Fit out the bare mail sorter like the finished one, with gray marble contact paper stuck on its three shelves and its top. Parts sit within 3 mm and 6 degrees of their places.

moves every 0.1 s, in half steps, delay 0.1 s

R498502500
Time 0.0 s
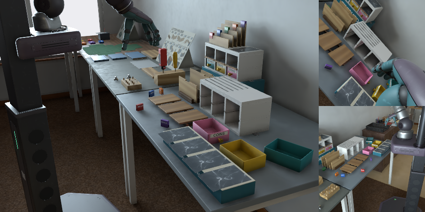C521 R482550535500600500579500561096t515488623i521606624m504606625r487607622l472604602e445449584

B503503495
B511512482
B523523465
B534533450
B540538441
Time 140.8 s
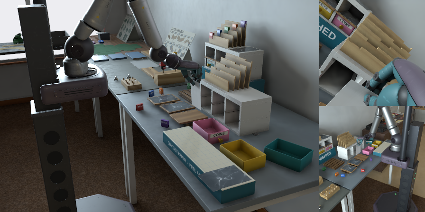C521 R539609608532594513587466535000t515540624i523552626m506552624r490543556l478541551e469490580

R479570491495498515500
R469576487493498520500
R457576481490500524500
R451576481491500525500
R451574481490500524500
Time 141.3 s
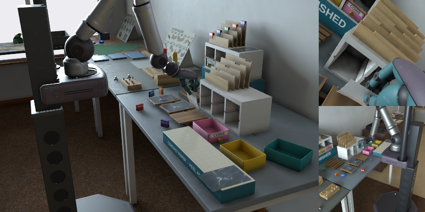C521 R534621606521597510590477536000t515540624i523552626m506552624r490543556l478541551e476495580

R453572481490500524500
R461568484490500524500t499507498
R468564485490500522500
R478558490494500516500
R484550494496500510500
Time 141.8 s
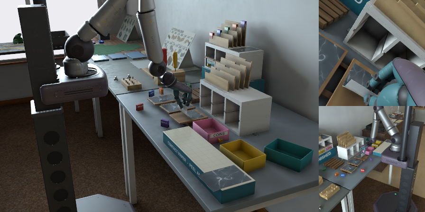C521 R524636602504600503593495537000t515540624i523552626m506552624r490543556l478541551e483502582

R492532497
hold
hold
hold
R502502499
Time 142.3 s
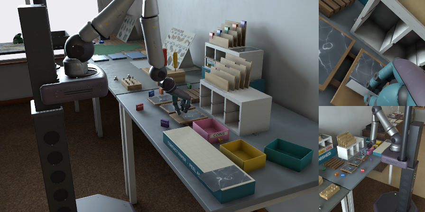C521 R522643602499600501593500537000t515540624i523552626m506552624r490543556l478541551e487506583

R502502499500498500500
R501506497
R499510498
R499514498
R500514500
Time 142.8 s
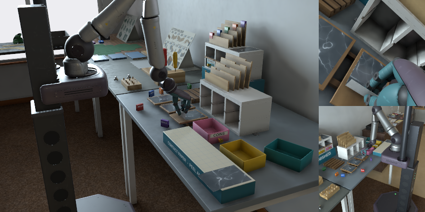C521 R523643601499600501592501538000t515540624i523552626m506552624r490543556l478541551e487507582

R500514500
R499514498
hold
hold
R497508499
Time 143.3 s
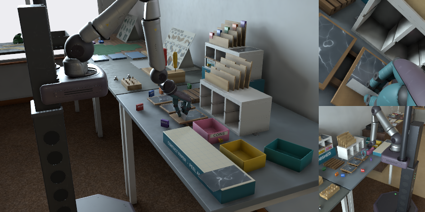C521 R523645601499600501592500538000t514540624i523552626m506552624r490543556l478541551e489509583

hold
hold
R497502499t500505499i500497499m500497499
R497498499t500502500i500499500m500499500
Rt500499500i500501500m500501500
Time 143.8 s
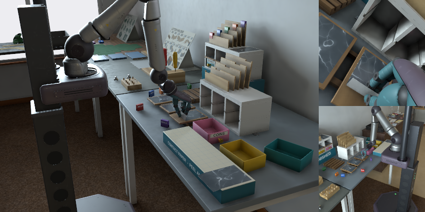C521 R523645601499600501592500538000t514540624i523552626m506552624r490543556l478541551e489509583

R495498498t500497500i500504501m500503500
R484500492t500495500i500506500m500505500
R470500484t501492499i500513500m500508500r500499502l501499504
R457500481t501495500i500509500m500505501r500498506l500499503
R455496480i500503499m500503501r500499504l501498506
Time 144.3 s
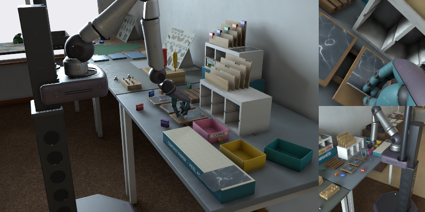C521 R521645600499600501592500538007t514535625i524558626m506557624r490542556l478541551e488508582

R463482485r500499503l500499503
R484468492r500500502
R521470509499500498500l500500502
R556482524499498498500r500500502
R584496536r500500502
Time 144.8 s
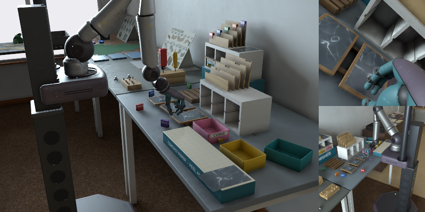C521 R516640598500600501592500538013t515532625i524561625m506560625r490541562l478539556e484503581

R592506540500496500500r500500502l501500502
R571522531r500500502
R545534520499498498500r500500502
R521538509
R508532503r500499501
